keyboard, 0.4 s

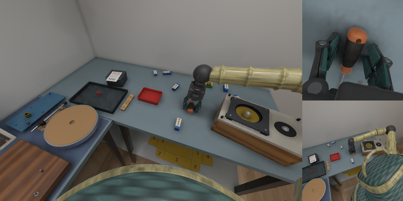R 242 547 478, 0 100 -1, -94 0 35, 60. Base. Head 3 46. Camera 568, 0 72 70, 100 0 0

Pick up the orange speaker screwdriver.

> a1 x60
